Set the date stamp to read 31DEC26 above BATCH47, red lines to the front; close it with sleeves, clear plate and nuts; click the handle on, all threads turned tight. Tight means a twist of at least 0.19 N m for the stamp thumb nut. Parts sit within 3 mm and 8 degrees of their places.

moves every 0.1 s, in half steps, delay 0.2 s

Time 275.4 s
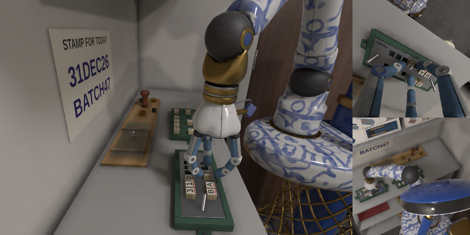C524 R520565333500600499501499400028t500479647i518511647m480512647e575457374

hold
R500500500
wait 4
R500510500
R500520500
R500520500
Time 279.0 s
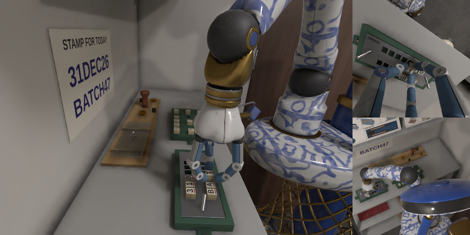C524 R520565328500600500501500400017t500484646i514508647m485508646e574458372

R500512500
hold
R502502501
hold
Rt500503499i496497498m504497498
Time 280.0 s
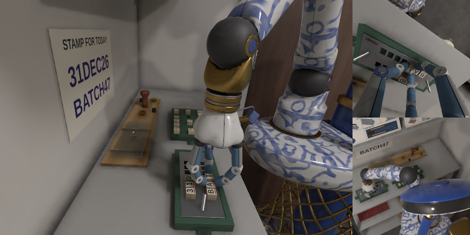C524 R521567328500600500501500400018t500484647i515508647m485509647e573459371

Rt500497500i502501500m498501500
Rt500494500i505503500m495503500
Rt500494500i505503500m495503500
Rt500495500
hold
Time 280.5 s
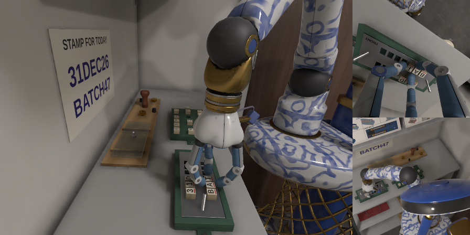C524 R521567328500600500501500400026t500479647i518511647m481511647e573459371

R500496500
R499476502
R501456511t500503500i497498500m503498500e523486514
R504456544t500502499i497498499m502499499
R508466577t500504499i495497498m505497498
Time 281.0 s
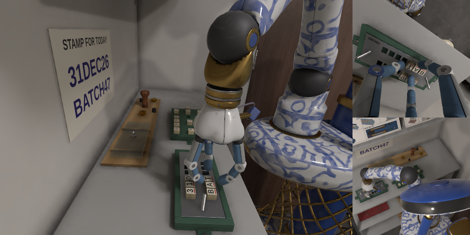C524 R520562329500600500501500400033t500476647i521512647m479512647e575457373

R509480598t500503500i498499500m503498500
R510492602t500502500i496498499m503498499
R510500602t500500501i500500501m500500501
R510500602t500501499i498499499m502499499
R510500602t500503499i497498499m503499499
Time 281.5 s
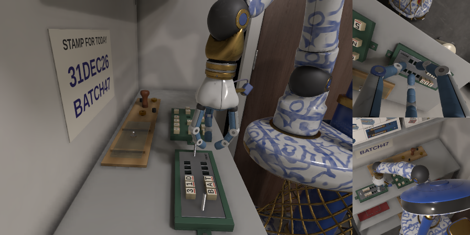C524 R523557350500600499501499400023t500480646i517510646m483510646e582452384

R510500602t500501500i499499500m501500500
R509500604t500502499i497498499m502499499
R510504602t500501500
R511514594t500499501i502502501m498501501
R509526581
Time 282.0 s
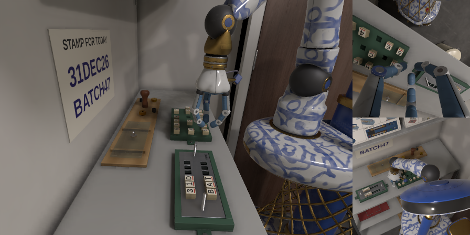C524 R526558380500600499501499400018t500482645i514508645m485509645e590448396

R504530550
R499528521
R499520504
R500510500i501500500
hold
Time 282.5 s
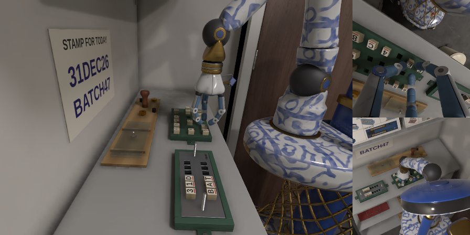C524 R527564391500600499501499400023t500480647i516510646m483510646e588448398

hold
hold
R500510500
R500520500
R500520500
R500512500
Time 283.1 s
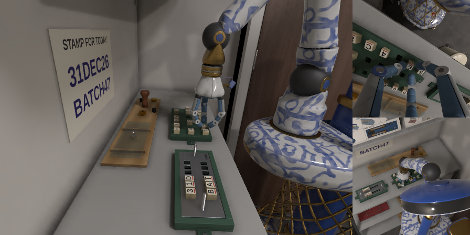C524 R527566391500600500501500400024t500480647i517510646m483510646e587448397

R500506500
hold
hold
Rt500503500i498499500m502499500
Rt500505500i496498500m504498500
Rt500505500
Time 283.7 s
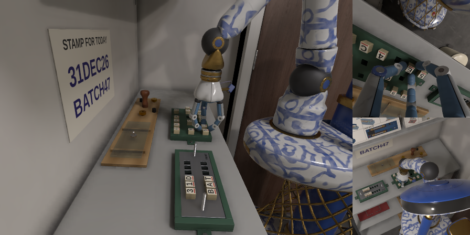C524 R527569391500600499501499400024t500480647i517510646m483510646e584449396

Ri496498500m504498500
Rt500502499i499499499m500499499
Rt500504498i495497498m504497498
hold
R500496500i496497498m504498498
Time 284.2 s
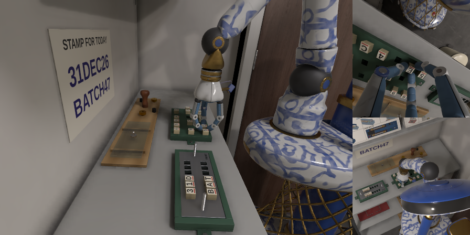C524 R527569391500600500501500400018t500483647i515509647m485509647e584449396

R500488500
R500480500
R501472498
R498456493
R497444484
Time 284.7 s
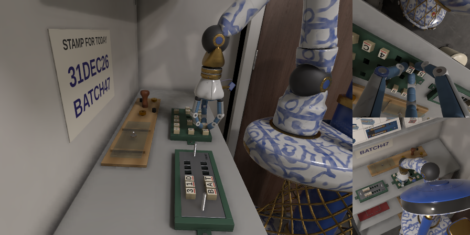C524 R527567391500600500501500400017t500484647i515509647m486508646e586448397

R489448456
R478458427
R472476406
R474492403
R474500401
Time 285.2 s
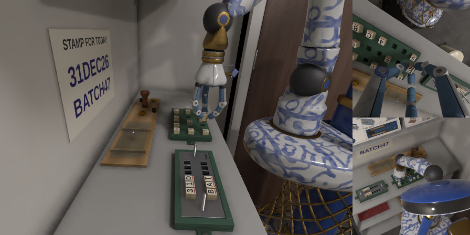C524 R524555382500600500501500400017t500484647i515509647m486508646e591447397

R472500400e463516452
R472500400
R472500400
R472504400
R473510404
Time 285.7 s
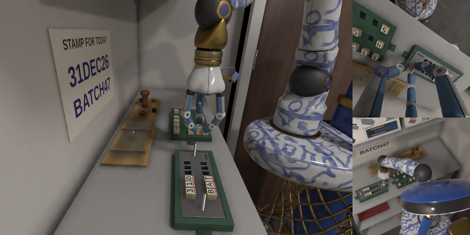C524 R517553356500600500501500400017t500484647i515509647m486508646e581451386

R477528418
R483546437
R490546467
R497536491
R502520501
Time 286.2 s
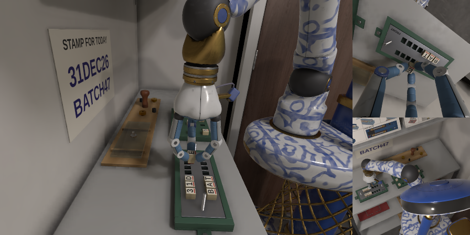C524 R511559334501600500501500400017t500484647i515509647m486508646e571459373

R500510500
hold
hold
hold
hold
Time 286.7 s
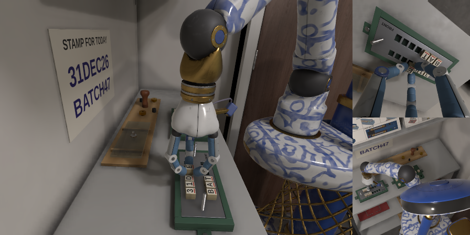C524 R510565332500600500501500400017t500484647i515509647m486508646e569461371

R499502502
R499506502t500504498m502498499
R500510500
R500510500
R500508500
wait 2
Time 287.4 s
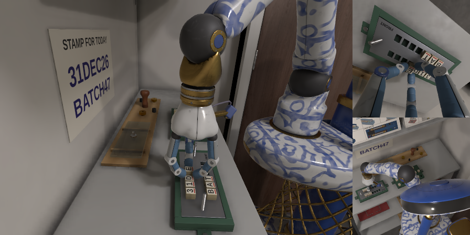C524 R510566332500600500501500400017t500484647i515509647m486508646e568462371

hold
Rt500502499i498498499m502499499
Rt500501500i499500500m501500500
Rt500499500i501501500m499501500
Rt500498500i502501500m498501500
Rt500497500i502501500m497501500
Rt500497500i503501500m497501500
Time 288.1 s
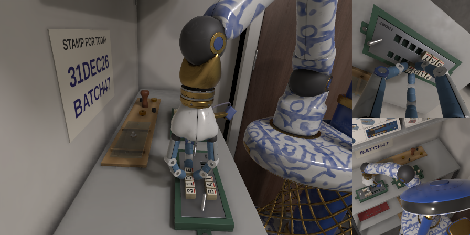C524 R510567332500600500501500400019t500483647i515509647m485509646e568462371

Rt500493500i505503500m494503500
Rm496503500
hold
Ri502501500
R501486503m499500500
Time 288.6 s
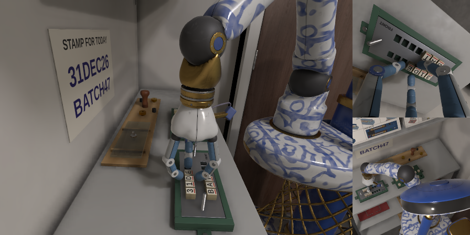C524 R510567332500600500501500400032t500476647i520512647m480512646e568462371

R502462507
R502452530t500505500i496497500m504498500
R506460565t500504499i495497498m504498499
R507476593t500502500i498499500m501499500
R507488606t500501500i499499500m500499500
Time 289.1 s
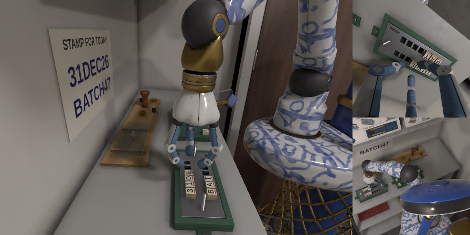C524 R511560337500600500501500400030t500477647i520512647m480512646e571459374

R508496608t500503499i497498499m503498499
R508500608t500502500i499499500m501500500
R508500608t500502499i497499499m502499499
R509500606t500502499i497499499m503499499
R509500606t500501500i499500500m500500501
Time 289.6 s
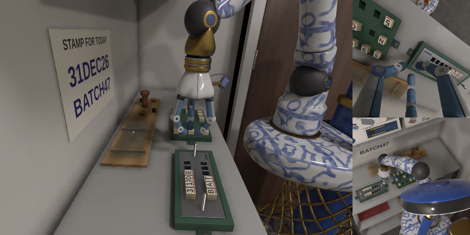C524 R513558364500600499501499400023t500480646i517509646m483510646e577452387

R508500608t500502499i498499499m502499499
R507508604t500501500
R508518596t500498501i502501501m499500501
R506528571e490502505
R502532539t500498501
